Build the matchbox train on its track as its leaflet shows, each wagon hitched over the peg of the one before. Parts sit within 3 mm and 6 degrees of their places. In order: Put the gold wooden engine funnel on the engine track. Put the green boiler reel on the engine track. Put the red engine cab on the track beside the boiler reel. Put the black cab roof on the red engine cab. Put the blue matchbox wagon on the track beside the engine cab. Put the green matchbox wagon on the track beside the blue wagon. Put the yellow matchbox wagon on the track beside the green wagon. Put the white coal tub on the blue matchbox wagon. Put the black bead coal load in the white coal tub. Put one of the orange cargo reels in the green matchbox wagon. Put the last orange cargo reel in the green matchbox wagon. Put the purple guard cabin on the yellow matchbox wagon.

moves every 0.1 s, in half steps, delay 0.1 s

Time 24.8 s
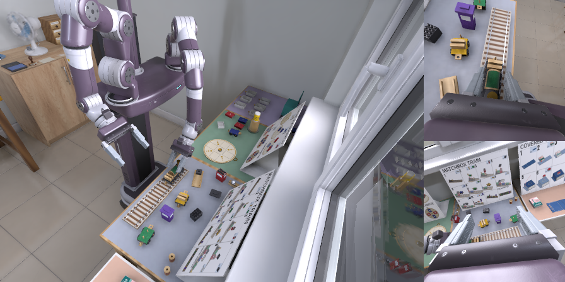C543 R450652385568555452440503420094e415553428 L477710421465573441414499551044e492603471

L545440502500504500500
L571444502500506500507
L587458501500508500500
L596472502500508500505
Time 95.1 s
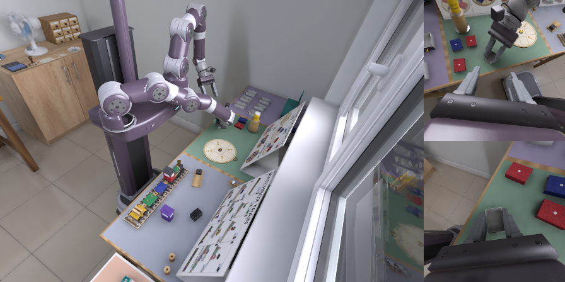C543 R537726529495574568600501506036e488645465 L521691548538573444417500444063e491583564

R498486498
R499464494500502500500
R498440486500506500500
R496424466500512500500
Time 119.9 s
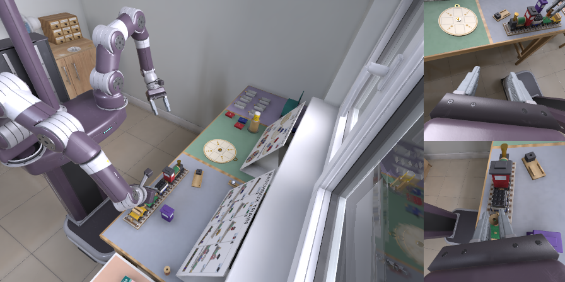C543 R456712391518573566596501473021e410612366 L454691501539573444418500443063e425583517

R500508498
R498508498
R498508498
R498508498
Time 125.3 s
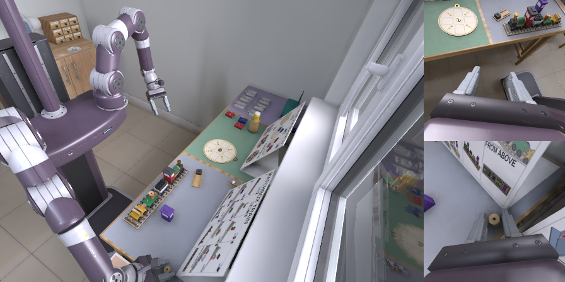C543 R483725320563569535548500412034e408641336 L454691501539573444418500443063e425583517

hold
hold
hold
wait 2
R498492500
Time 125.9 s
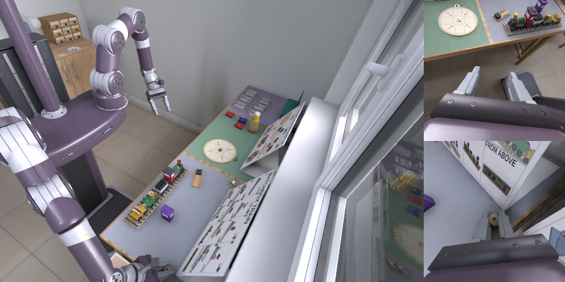C543 R483725320563570535548500412021e408641336 L454691501539573444418500443063e425583517

R496486503
R492470512500498500500
R486452527500492500500
R473450555500484500500
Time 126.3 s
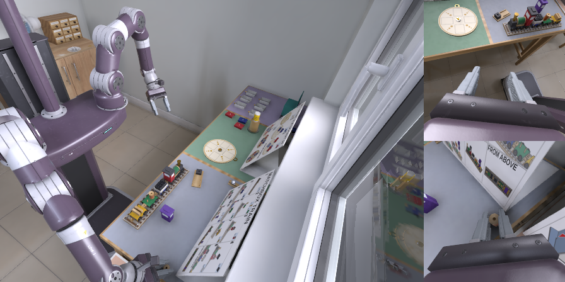C543 R482721321563570535548500412021e408637337 L454691501539573444418500443063e425583517

R463456581500478500500
R458464597502476500500
R452472601502474502500e485452541 Le500500498
R452480599502474502500
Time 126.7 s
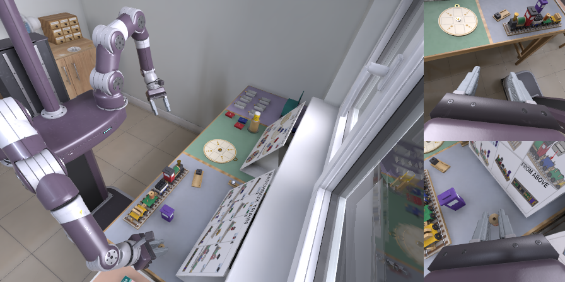C543 R475712337558570542559499420021e405622343 L454691501539573444418500443063e425583517

R452484599502474500500
R452488599502474500500
R454492597502476502500
R457496591502478502500
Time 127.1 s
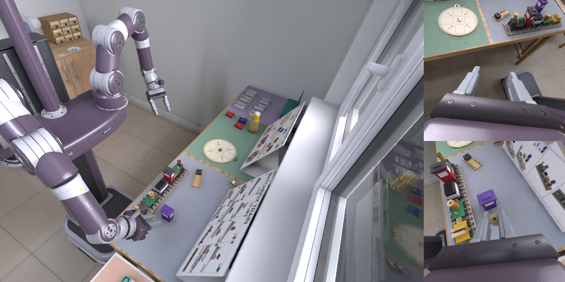C543 R465709359549570552573499432021e402614352 L454691501539573444418500443063e425583517

R461498580502478500500
R465502569502482500500
R470506560500486500500
R476510549500488500500
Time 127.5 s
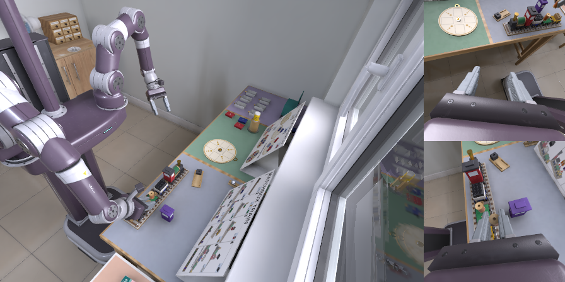C543 R457709377541570559582500443021e401610360 L454691501539573444418500443063e425583517

R482512536502492500500
R489510520
R493508507500498500500
hold
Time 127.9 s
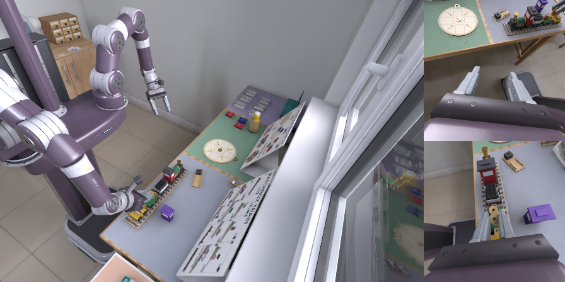C543 R453711385537569562586500448021e401611364 L454691501539573444418500443063e425583517

hold
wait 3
R500500500
hold
hold
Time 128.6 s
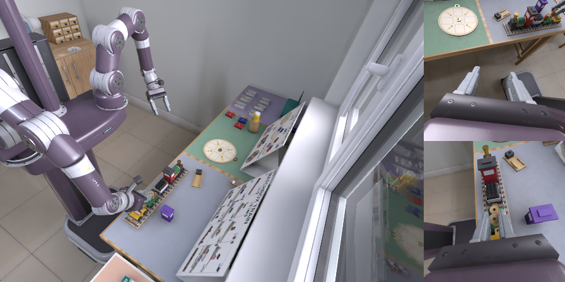C543 R453712385537570562586500449021e401611364 L454691501539573444418500443063e425583517

R498498498
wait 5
R500500498
R500502498500500502500
R500504498
R500508500
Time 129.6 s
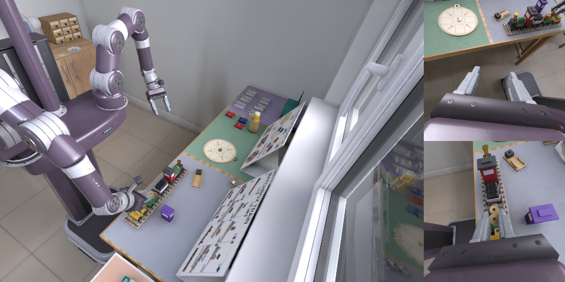C543 R453712385536570562586501449021e402612364 L454691501539573444418500443063e425583517

R498510500
R498508498
R498508498
R498508498
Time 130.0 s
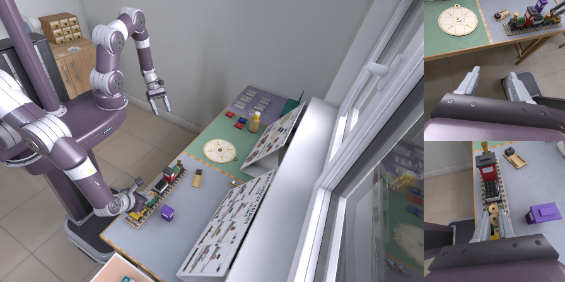C543 R453714385536570562586501449021e403613363 L454691501539573444418500443063e425583517

R498508498
R500508498
R500506500
R498504500
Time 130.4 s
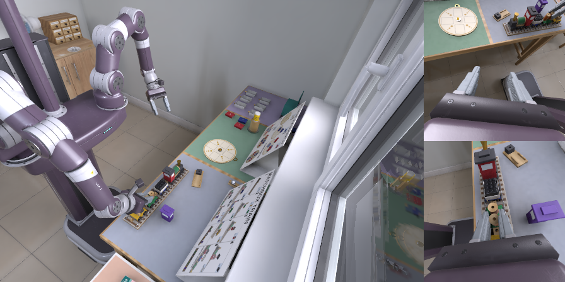C543 R453716385536570562586501449021e403615363 L454691501539573444418500443063e425583517

hold
hold
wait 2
R498498498500500500515
hold
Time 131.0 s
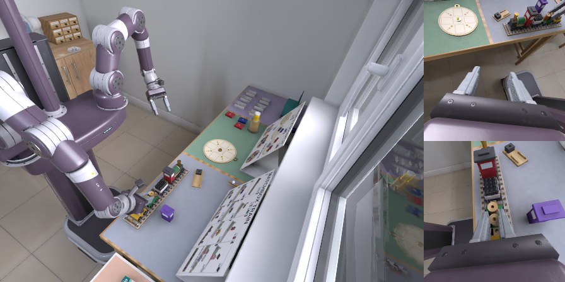C543 R453717385536570562586501449021e403616363 L454691501539573444418500443063e425583517

hold
hold
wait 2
R500494498
R500488498
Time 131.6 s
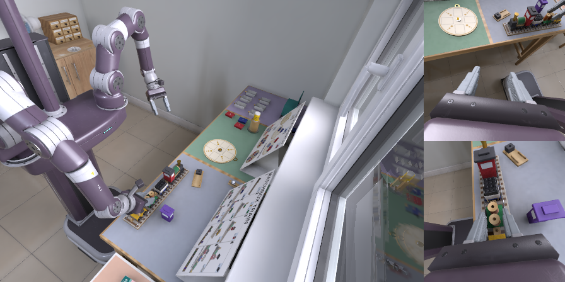C543 R453717385536570562586501449036e403615363 L454691501539573444418500443063e425583517

R498480500
R500470498500500500509
R520456486
R542446473498500500525
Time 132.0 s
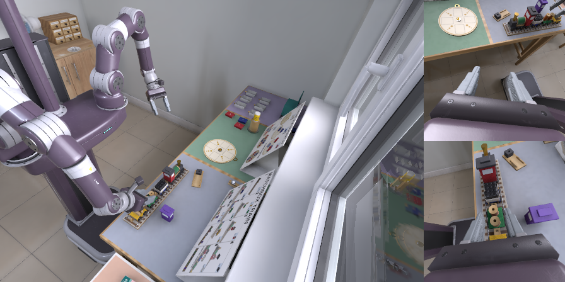C543 R454711385536570562586501449045e402612364 L454691501539573444418500443063e425583517

R564456459496498503500
R577476450496498503500
R575498451496498501500
R560510459496500501500
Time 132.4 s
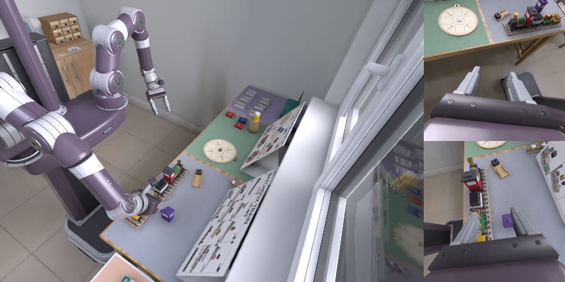C543 R469704375534572560586501450069e407609361 L454691501539573444418500443063e424583517

R534512476
R512510490
hold
hold
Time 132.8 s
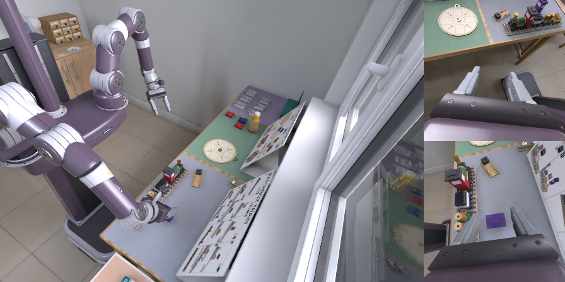C543 R476706371534573559586501450069e413615358 L454691501539573444418500443063e425583517

hold
hold
hold
R496520503500500500497
R497540505500498500496
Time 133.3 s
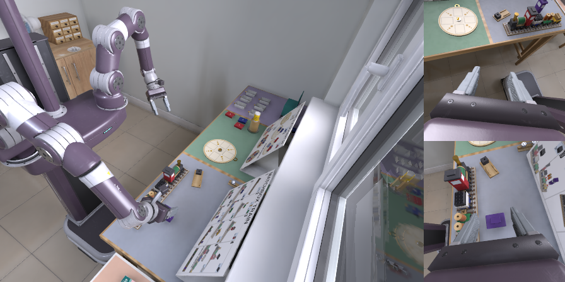C543 R476707371534573559586501449069e412615358 L454691501539573444418500443063e425583517

R496544503500500498497
R498536498
R498518498500500500497
R498504498
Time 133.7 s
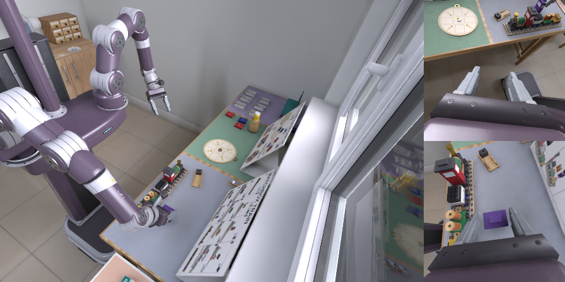C543 R475715372534573559586500450063e414622357 L454691501539573444418500443063e425583517

hold
R498498498500500500497
hold
R498498498500500500497
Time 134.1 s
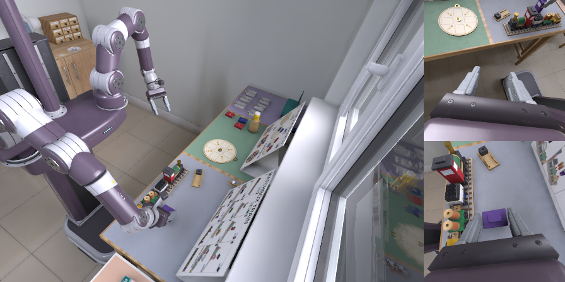C543 R475716372534573559587501450057e414623357 L454691501539573444418500443063e425583517

hold
R498498500500500498497
hold
R498498500500500500497
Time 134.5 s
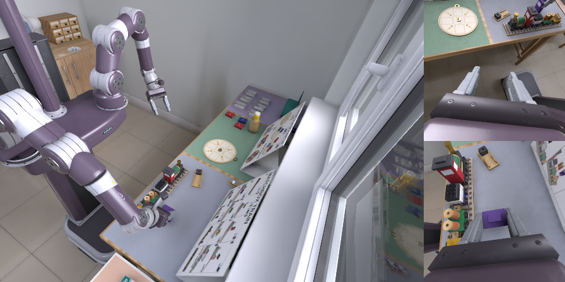C543 R475716371534573559587500450051e414623357 L454691501539573444418500443063e425583517

hold
hold
hold
R498494498
R496486499
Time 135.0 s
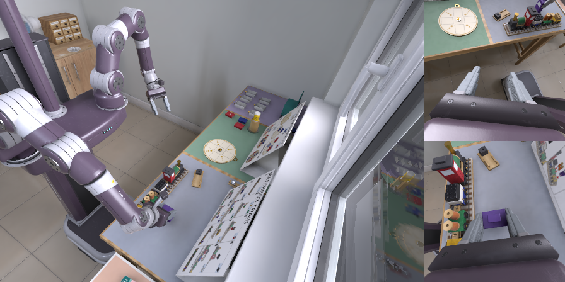C543 R475716372534573559587500450049e414623357 L454691501539573444418500443063e425583517

R492462499
R482440499
R456430501500502500500
R431432502
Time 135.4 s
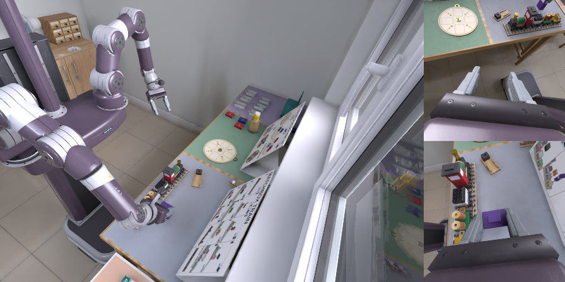C543 R473709372534573559587500450049e412616358 L454691501539573444418500443063e425583517

R417448502
R415470502500500502500
R423490503
R434506503e464490502
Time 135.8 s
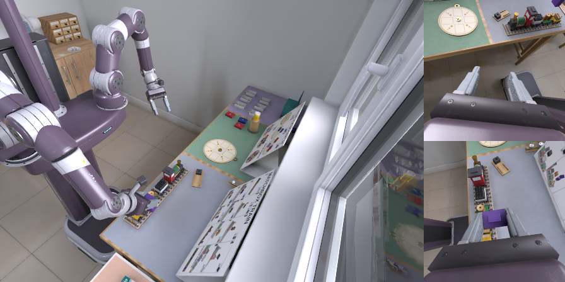C543 R457698372536573558586499448049e400601360 L454691501539573444418500443063e425583517

R450520503e478506500
R465526500e491512495
R482522499e499512494
R494514499e502512498 Le503498506
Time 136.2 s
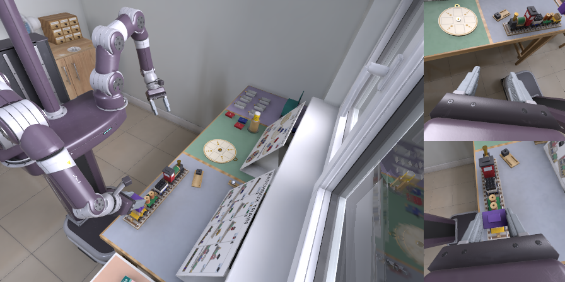C543 R446701373535573558586500448049e395601360 L454691501539573444418500443063e424583517

R498506500
hold
hold
hold
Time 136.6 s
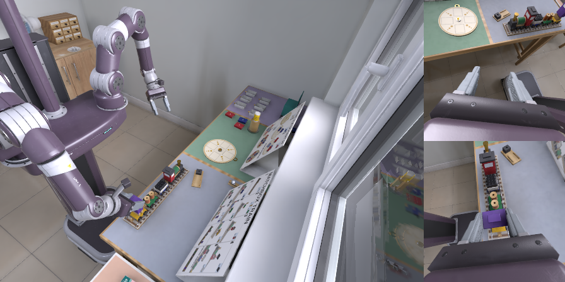C543 R445703373535573558586500449049e395602360 L454691501539573444418500443063e425583518

hold
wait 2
R498500498500502500500
R498504498502502500500
R500506500
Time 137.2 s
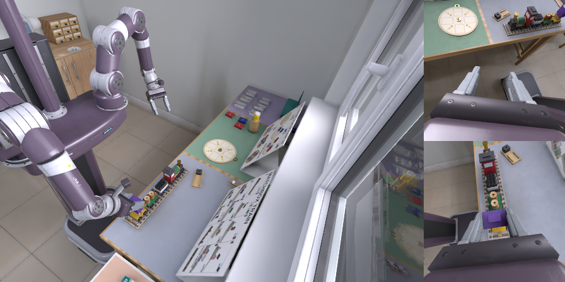C543 R445703373535573558585501448049e395602360 L454691501539573444418500443063e425583517

R500508500
R500510498
R498510498
R498510500
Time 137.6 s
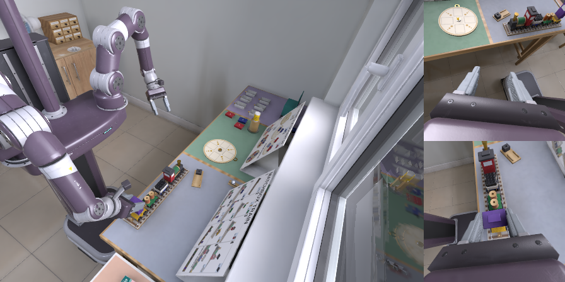C543 R445705373535573559585501448049e395604359 L454691501539573444418500443063e425583517

R500510498
R498510498
R498508498
R498506498
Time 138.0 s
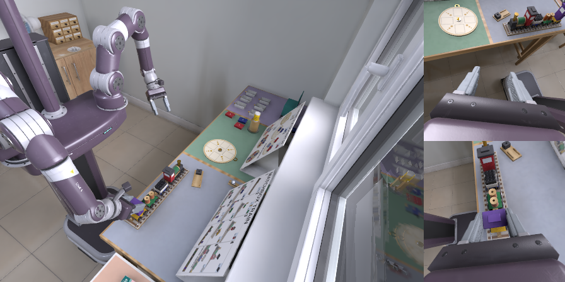C543 R445708373535573559585501448049e396606358 L454691501539573444418500443063e425583517

R500504500
R500502500
hold
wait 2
R498500498500500500515
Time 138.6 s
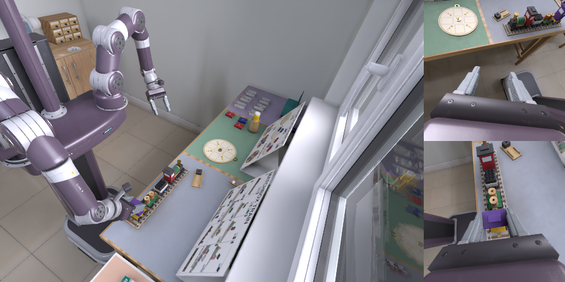C543 R445709373535573559585501448049e396607358 L454691501539573444418500443063e425583517

hold
hold
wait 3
R500494500
R500490500
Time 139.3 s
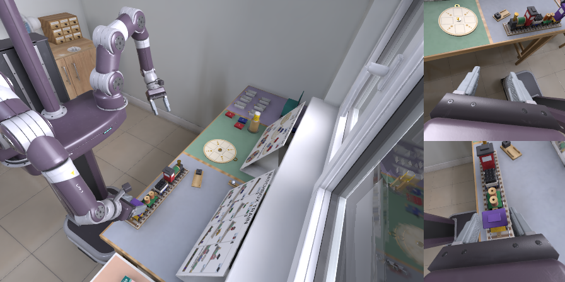C543 R445709373535573559585501448064e396607358 L454691501539573444418500443063e425583517

R498482500
R498476498
R498470498
R498464498500500500519
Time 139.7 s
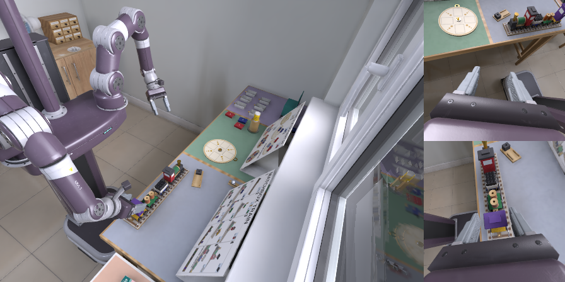C543 R445705373535573558585501448064e395604359 L454691501539573444418500443063e425583517

R495444493
R491424483500500500528
R483418472
R478426465502498500500
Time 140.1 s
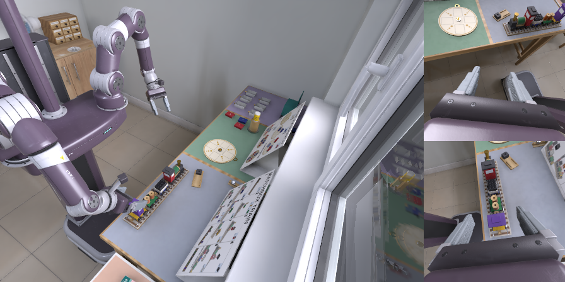C543 R445693371536573558585500447094e391595361 L454691501539573444418500443063e425583517

R480450467
R485476474
R491490485
hold
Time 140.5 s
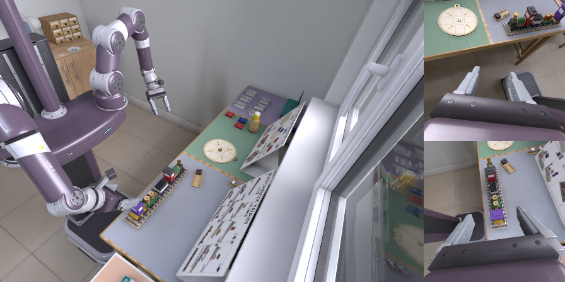C543 R441682365536573559585500448094e386588360 L454691501539573444418500443063e425583518

hold
hold
hold
hold
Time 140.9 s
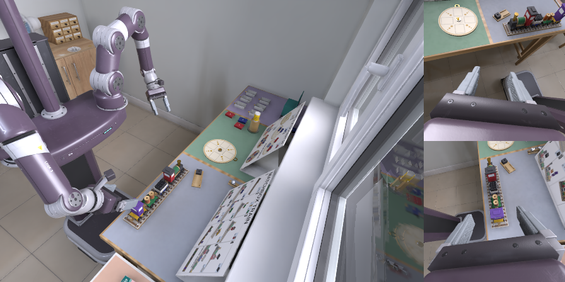C543 R440682364535573559585500448094e386588360 L454691501539573444418500443063e425583517

R500500498
hold
R500500498
hold
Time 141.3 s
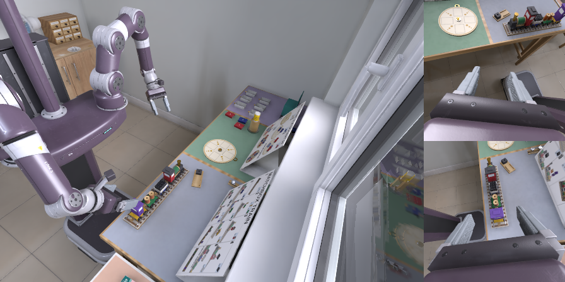C543 R440682364535573559586500448094e386588360 L454691501539573444418500443063e425583517

hold
hold
hold
hold
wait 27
done
